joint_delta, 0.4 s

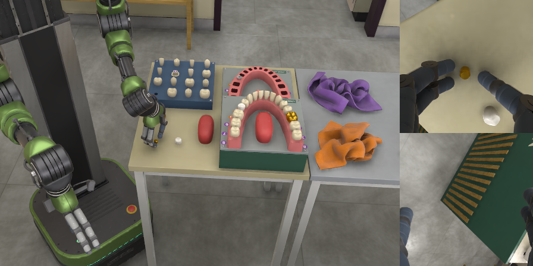R joints 0 15 88 0 -112 0, 617 -221 162, 53 0 -85, 85 0 53, 126, tips 0 -75 146, 12 74 147, -12 74 147. L joints -19 -15 96 -32 -105 -54, 316 199 7, 0 0 -100, -31 95 -1, 27, tips 0 22 145, 12 -22 147, -12 -21 146. Torso joints 767. Base. Camera 1276 -369 1153, -55 44 -71, 62 79 1

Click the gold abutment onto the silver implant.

L500500496501503502484t500491500i500510500m500507500 B500500500
